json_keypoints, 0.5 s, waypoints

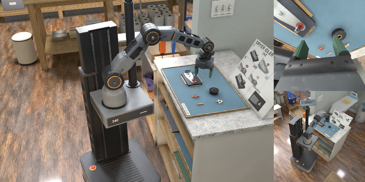R 167 531 108, 0 0 -100, 75 66 0, 74. Base. Camera 1506 -466 1076, -77 32 -55, 41 91 -4
{"arm": {"points": [166.6, 530.1, 228.4, 131.4, 499.7, 108.3, 201.9, 561.6, 108.6]}, "base": [0.0, 0.0, 0.000]}

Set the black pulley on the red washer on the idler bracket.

{"arm": {"points": [248.5, 551.8, 187.2, 207.3, 530.3, 67.1, 290.9, 572.9, 67.4]}}
